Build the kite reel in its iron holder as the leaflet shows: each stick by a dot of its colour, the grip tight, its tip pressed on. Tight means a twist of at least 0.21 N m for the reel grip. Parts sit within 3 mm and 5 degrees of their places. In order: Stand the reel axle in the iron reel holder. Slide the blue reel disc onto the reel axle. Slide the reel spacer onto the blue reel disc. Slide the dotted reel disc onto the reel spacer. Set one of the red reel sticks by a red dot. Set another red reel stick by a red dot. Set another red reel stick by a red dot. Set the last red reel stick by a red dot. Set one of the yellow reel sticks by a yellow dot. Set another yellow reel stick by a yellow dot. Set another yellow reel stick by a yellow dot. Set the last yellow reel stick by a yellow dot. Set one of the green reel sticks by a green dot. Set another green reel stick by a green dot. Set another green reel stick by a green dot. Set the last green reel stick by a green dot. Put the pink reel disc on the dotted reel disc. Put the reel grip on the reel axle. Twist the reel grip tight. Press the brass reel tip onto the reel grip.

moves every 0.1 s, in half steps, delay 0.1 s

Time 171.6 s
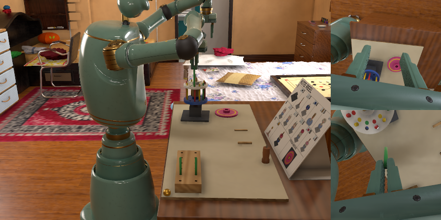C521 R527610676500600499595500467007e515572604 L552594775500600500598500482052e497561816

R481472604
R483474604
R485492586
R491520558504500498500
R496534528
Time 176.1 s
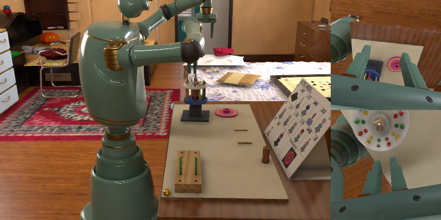C521 R527619681501600501594500467016e519577612 L552594775500600499598500482052e497561816

R515522394e459534412
R513522392
R511522390
R509522392
R505522392
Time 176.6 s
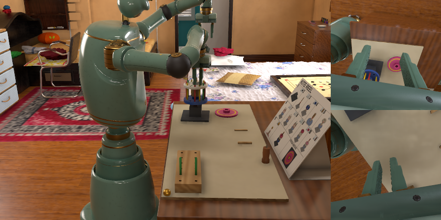C521 R531625652501600501594500467016e506585588 L552594775500600499598500482052e497561816

R503522390498500500503e431528435
R501522390e429528443
R497522394
R495522392
R493520392
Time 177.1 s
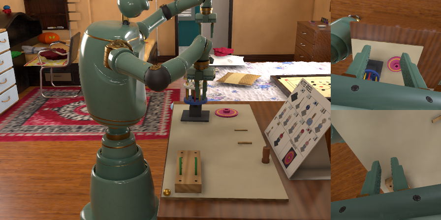C521 R531631623501600501595500467019e487592570 L552594775500600499598500482052e497561816

R489520394
R485520394498500502504
R485520394
R483520394
R483520394
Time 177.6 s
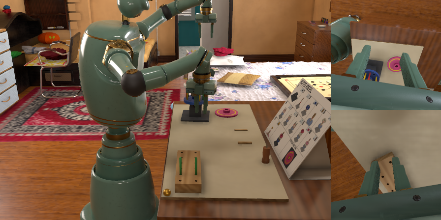C521 R529636594500600501595501468023e467593561 L552594775500600499598500482052e497561816

R483518396498500498503
R483518396
R481518396
R481520396
R483520396
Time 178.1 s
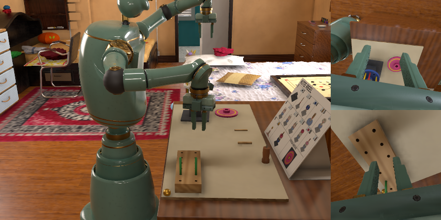C521 R524642566500600500595500467026e453589558 L552594775500600499598500482052e497561816

R483518396
R483518402
R487518420
R492518444
R496516472
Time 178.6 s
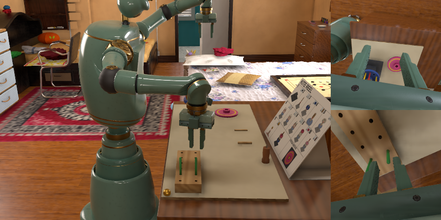C521 R520647541500600500595500467026e449588557 L552593775500600499598500482052e497561816

R498514490
R500510498
R500506500
R500502502
hold
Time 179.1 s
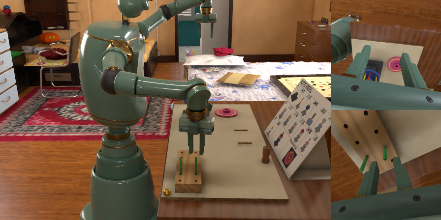C521 R520650538500600500595500467026e450589557 L552594775500600500598500482052e497561816

hold
hold
R498514500500500502500
R498530500
R498534502
R498526500
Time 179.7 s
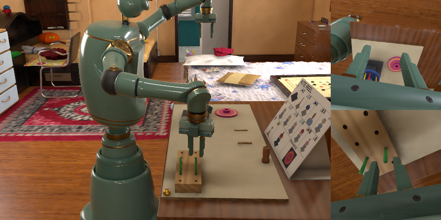C521 R520653538500600500595500468026e450590558 L552594775500600499598500482052e497561816

R498512500
hold
hold
R500500500500500500474
hold
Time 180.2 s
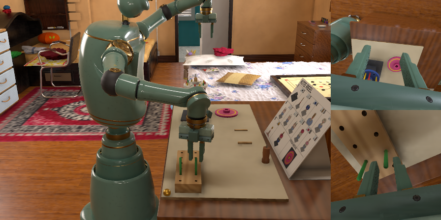C521 R520657538500600500595500467026e451591558 L552594775500600500598500482052e497561816

hold
hold
R500496500
R500476500
R500452502
R502438518500496500500
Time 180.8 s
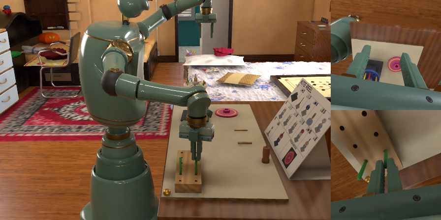C521 R520655538500600500595500467007e450590558 L552594775500600500598500482052e497561816

R504438538500492500500
R509452568502486500500
R515466594502482500500
R517472606500478500500
R517474608502478502500
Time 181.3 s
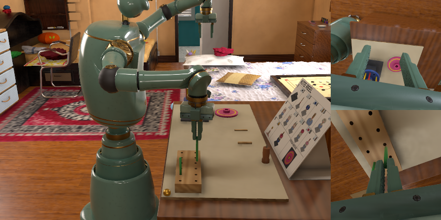C521 R522641552500600499597500477007e449588557 L552593775500600500598500482052e497561816

R517476608502478502500
R517476608502478500500
R515474610502478500500
R515474608502478502500
R517474608500478502500e566508515
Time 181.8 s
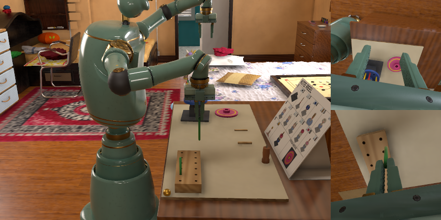C521 R526634581500600500600500497007e458591559 L552594775500600500598500482052e497561816

R517474608500480500500
R517474608502480500500
R515474608502478500500
R511472608502478500500
R509472610502478500500
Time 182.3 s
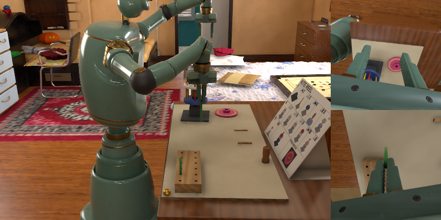C521 R530627610500600499599500517007e477592565 L552594775500600500598500482052e497561816

R505474608502478500500
R501474608500478500500
R497474606502478500500
R495472608502478500500
R491472606502480500500
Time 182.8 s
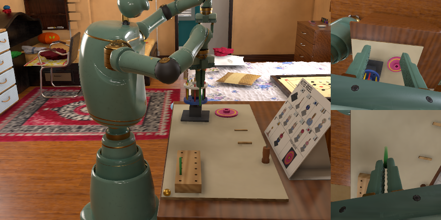C521 R531620639500600499593500537007e498586579 L552594775500600500598500482052e497561816

R487472606502480500500
R483474608502478500500
R483474606502478500500
R481474606502480500500
R483474600502480500500
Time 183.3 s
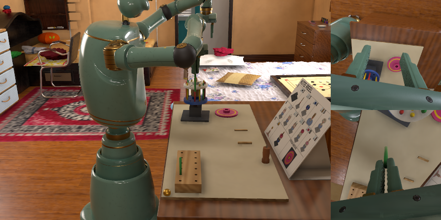C521 R528613668500600499584501555007e514577600 L552594775500600500598500482052e497561816

R485480586502482500500
R489490564502488500500e517496560
R492502536502494500500e510510534
R496510514
R500510502502498500500
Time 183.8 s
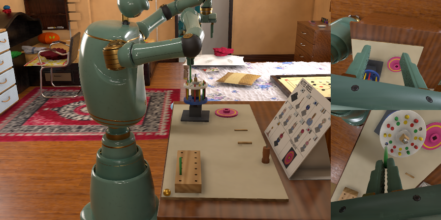C521 R524610688499600499576501565007e520573619 L552594775500600499598500482052e497561816

hold
hold
R498500500
hold
hold
R498508498
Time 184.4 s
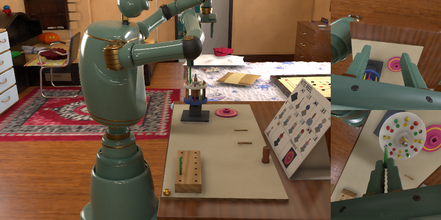C521 R524611689500600500575500566007e520575619 L552594775500600499598500482052e497561816

R498518496
R500520496
R500516498
R498518500
R498524500
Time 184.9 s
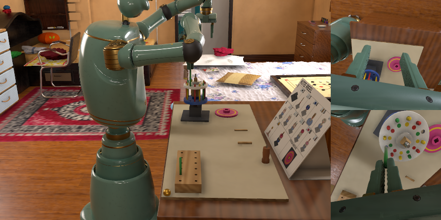C521 R524615688499600500575501566007e520578618 L552594775500600499598500482052e497561816

R500540500
R500556500
R498560500e500560498
R498558500
R498544500
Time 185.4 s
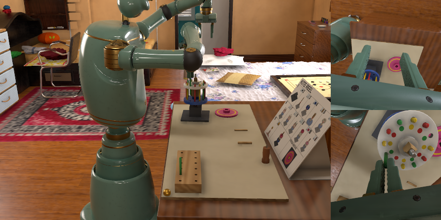C521 R524627688499600500575501566007e520589618 L552594775500600499598500482052e497561816

R500528498
R498520498
R498518500
hold
R500502500
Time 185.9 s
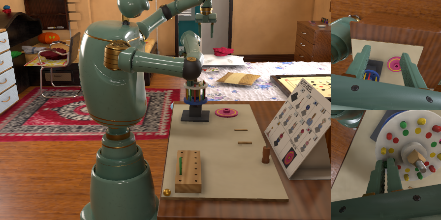C521 R524636688500600500575500566007e520597617 L552594775500600499598500482052e497561816

hold
hold
R498502500500500500515
R498502500500500500509
R500498500
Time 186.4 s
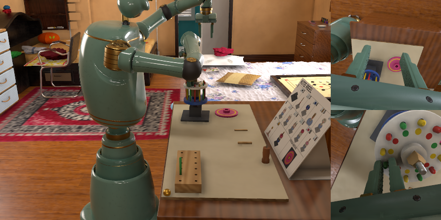C521 R524636688499600500575500566022e520597617 L552594775500600499598500482052e497561816

R500478500
R500458496500502500500
R504464464500508500500e494472468
R509484428500518500500e479490432
R513500404500524500500e467502412
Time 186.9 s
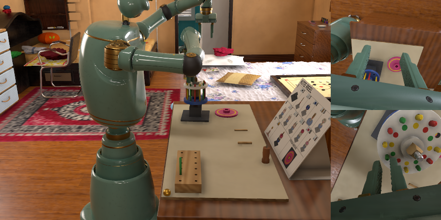C521 R525630685500600500577500564016e519592614 L552594775500600499598500482052e497561816

R513508396500524500500e459508410
R513512396500526500500e451512410
R515514394498526500500e445510414
R513514394498526502500e441510421
R509512392500526500500
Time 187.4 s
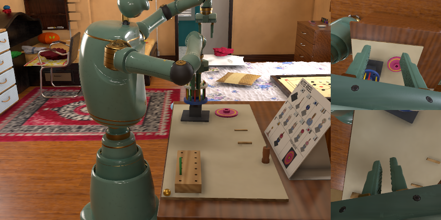C521 R529632658500600501589500545016e508594590 L552594775500600499598500482052e497561816

R505514394498526500500
R503512394498526500500
R497514394498526500500
R493514392498528500503
R487512396498526500500
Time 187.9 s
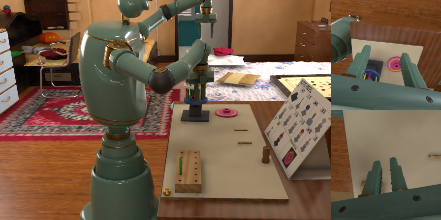C521 R530636629500600501598500522016e488595572 L552594775500600499598500482052e497561816

R483512396500526500503
R479512396500526500500
R475512396498528500500
R471512398498526500500
R469512400498526500504
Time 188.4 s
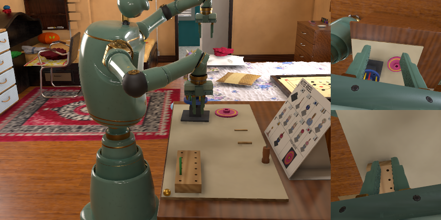C521 R526639601500600501600500496020e466593561 L552594775500600499598500482052e497561816

R465512400500526500500
R465514400500526500500
R465512400498526500500
R465512400498526500500
R465512402500526500500
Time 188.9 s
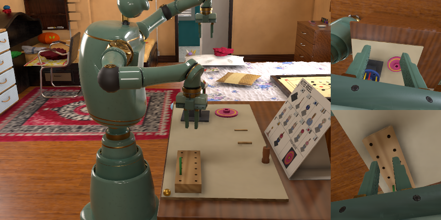C521 R517643574500600500596500472024e447586557 L552594775500600499598500482052e497561816

R465512400500526500503
R467512402498526500500
R467512408498524500500
R473512424498518498500
R482514446498514498500
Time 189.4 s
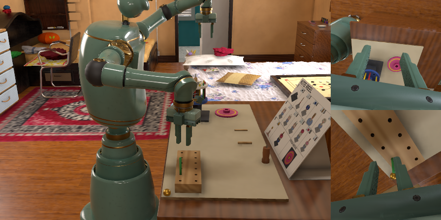C521 R508647547500600501586500450027e437581558 L552594775500600499598500482052e497561816

R488514470
R496512490500502500500
R500508498
R500506500
hold
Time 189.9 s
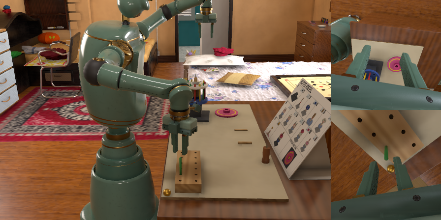C521 R506650539501600500583500444027e437581558 L552594775500600499598500482052e497561816

hold
hold
R500514500
R502528500
R502530500500502500500
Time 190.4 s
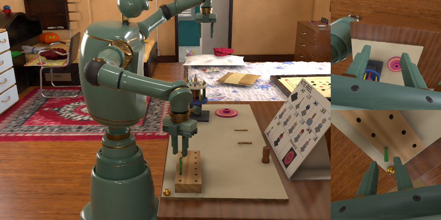C521 R506653539501600500583500444027e437581558 L552594775500600499598500482052e497561816

R500524500
R498512500
hold
hold
R500500500498500500473
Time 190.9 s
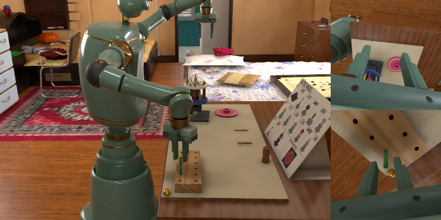C521 R506657539501600500583500444027e438583557 L552594775500600500598500482052e497561816

hold
hold
hold
R500494502
R500476502
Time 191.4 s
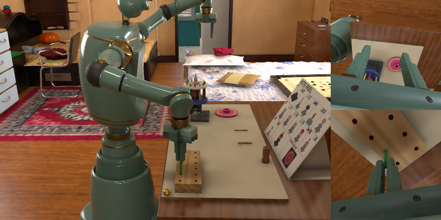C521 R506657539500600500583499444006e438583557 L552594775500600500598500482052e497561816

R500454502
R504440514502496500500
R510438530502492502500
R519448560500486502500
R529464586500480500500
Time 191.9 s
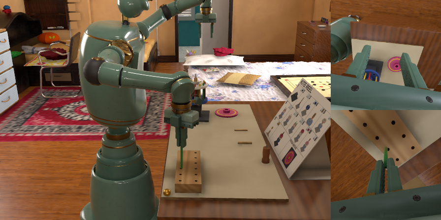C521 R508644544500600500585500447006e437581558 L552593775500600500598500482052e497561816

R533470598500478500500
R533470600502478500500
R533470600502476500500
R533470600502476500500
R533472600502478502500
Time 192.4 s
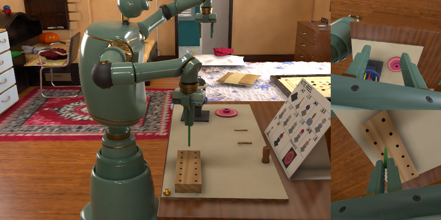C521 R516635570501600500594499466006e443584557 L552594775500600500598500482052e497561816

R533470602500478502500e572528505
R533470600500476500500
R531468600500476500500
R527470602502478500500
R525470600502478500500
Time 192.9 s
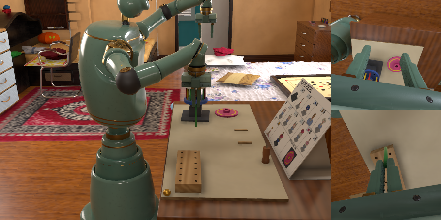C521 R525627597500600499599500487006e463591560 L552594775500600500598500482052e497561816

R525470600500478500500
R523470602500476500500
R521470604502476500500e580472543
R519468604502476500500e576460547
R517468600502478500500e570458551
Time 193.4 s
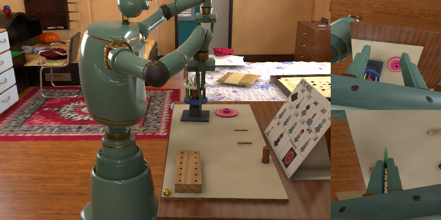C521 R531619625500600499600500509006e486588570 L552594775500600500598500482052e497561816

R517470602502478500500
R515470602502478500500
R513468604502478498500
R511468604502478498500
R509470604502476500500
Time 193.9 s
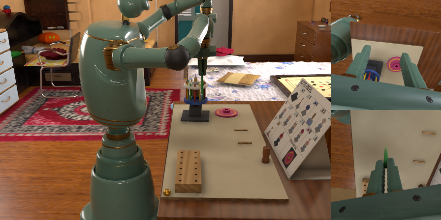C521 R535611653500600499596500529006e505577587 L552594775500600500598500482052e497561816

R509470602502476500500
R509468604502478500500
R507468604502478498500
R507470602502478498500
R509470604502476498500
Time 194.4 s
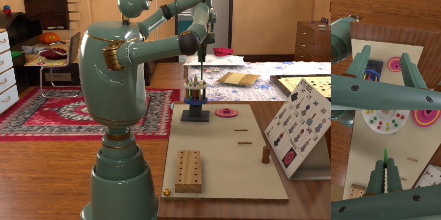C521 R537603680500600499587501549006e517569611 L552594775500600500598500482052e497561816

R509476602502476500500
R509504594502480500500
R507532582502482498500
R504550550502488498500
R502552520e510556516
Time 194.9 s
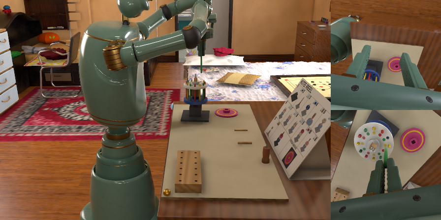C521 R539604705500600498576501565006e520568637 L552594775500600500598500482052e497561816

R502540502e508546502
R500522500e502520494
R500510500e500508496
R498504500
hold
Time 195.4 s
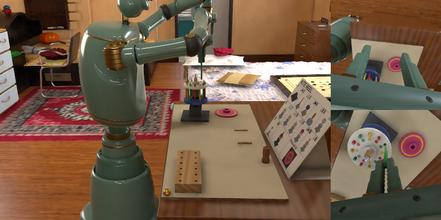C521 R539611706500600499576500565006e522576639 L552594775500600499598500482052e497561816

hold
hold
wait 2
R498508500502500500500
R494516500504500502500
R496518500
